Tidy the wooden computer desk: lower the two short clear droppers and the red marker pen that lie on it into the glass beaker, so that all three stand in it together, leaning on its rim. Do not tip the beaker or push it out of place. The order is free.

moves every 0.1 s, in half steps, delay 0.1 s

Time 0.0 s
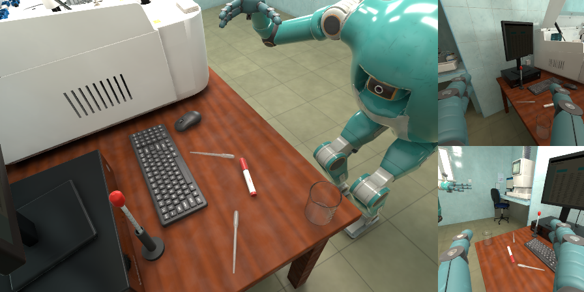C547 R515566425490507401401491509126t500425646i512574647m488574647e547620521 L588552295400506495496516599126t500575645i512426647m488426647e671616283

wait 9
R500500497t500501500i500499500m500499500
R499504483507500499500t500509500i500491500m500491500
R497510464516500497500t500512500i500488500m500488500
R495518450522500498500t500511500i500489500m500489500
R496528441526500497500t500508499i500490499m500490499
R495536437529500497500t500507500i500489500m500489500
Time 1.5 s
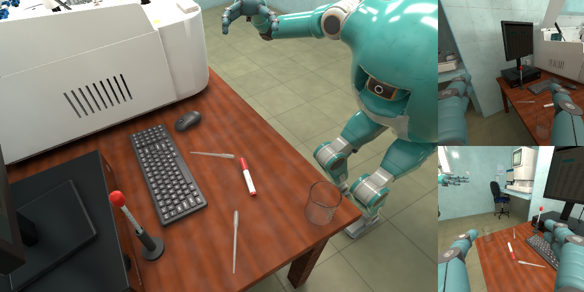C547 R514568418491517402401491508110t500436646i512562647m488562647e543611522 L588552295400506495496516599126t500575645i512426647m488426647e671616283

R494540438530500499500t500506500i500489500m500489500
R496542441530500499500t500506500i500488500m500488500
R496542444529500497500t500507500i500489497m500489497e490364490
R496536457523500500500t500507500i500489493m500489493e496378483
R494526474516502500500t500508500i500488487m500488487e493434482
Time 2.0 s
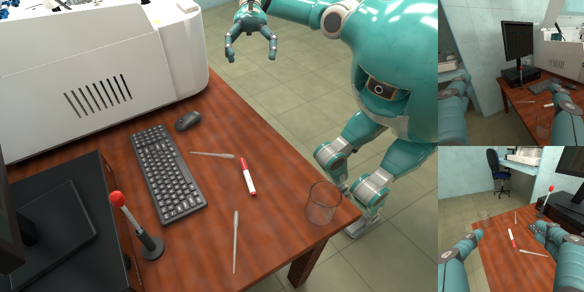C547 R513580401492544410400491504084t500445646i512546646m488546646e537580520 L587552296400506495496516599126t500575645i512426647m488426647e671616283

R495520478513502500500t500509498i500488486m500488486e476484473
R497520477513500500500t500509494i500489490m500489490
R497526471516498500500t500509491i500489495m500489495
R496538460521498501500t500510488i500492499m500492499
R494546448527496501500t500511489
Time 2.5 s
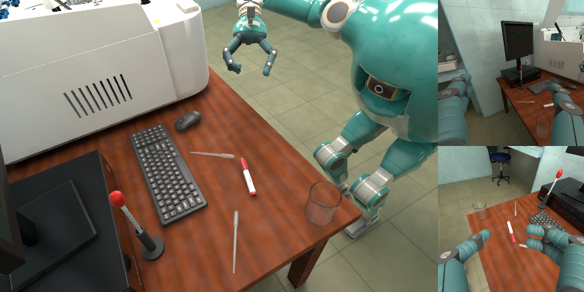C547 R512587393492557418401490503053t500459641i512528631m488528631e529576512 L588552296400506495496516599126t500575645i512426647m488426647e671616283

R496552444531496501500t500510492i500497500m500497500
R497552446532498502500t500508496
R497552446530498502500t500506499
R496554447530496502500t500505500
R496554447531496501500
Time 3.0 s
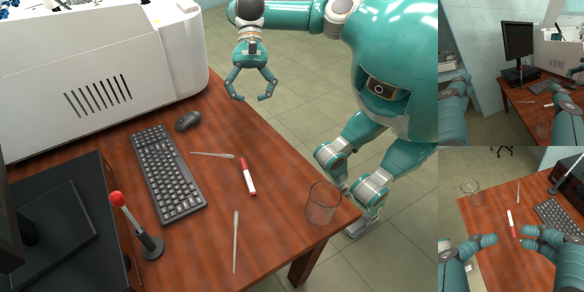C547 R511601379494577437401489497033t500473629i512523631m488523631e513584485 L588552296400506495496516599126t500575645i512426647m488426647e671616283

R496554447530496499500
R496556447530496499500t500501500
R494556448530496499500
R495556450530496499500
R497556448528494500500e507494407
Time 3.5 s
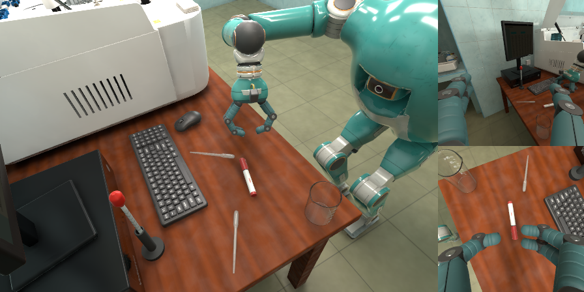C547 R510617365497592462401492490030t500476630i512523631m488523631e509587458 L587552296400506495496516599126t500575645i512426647m488426647e671616283

R497556448528494500500e513488407
R495556450528496500500e520494407
R496554454527496499500
R496548460524496498500
R498540468519496498500
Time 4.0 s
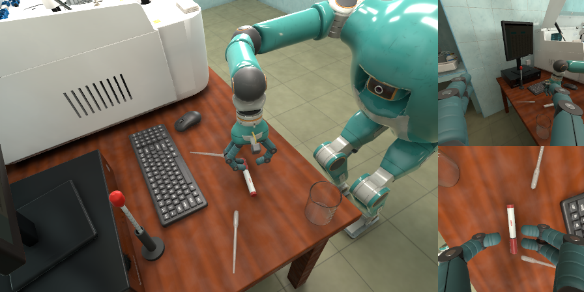C547 R509633352499599489401497483030t500476630i512523631m488523631e514586432 L588552295400506495496516599126t500575645i512426647m488426647e671616283

R498528478513498500500
R498514488
hold
hold
R498500501500500500500
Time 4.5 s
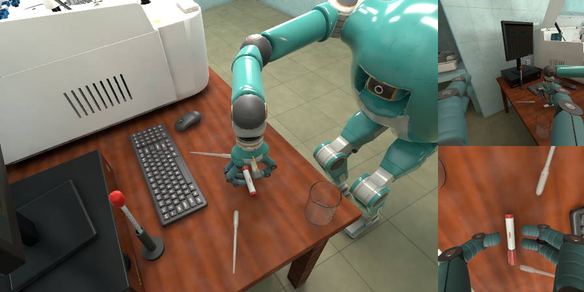C547 R508640347500600500402500481030t500476630i512523631m488523631e519587421 L588552296400506495496516599126t500575645i512426647m488426647e671616283

hold
hold
R502514496
R504530492
R504540492500498500500
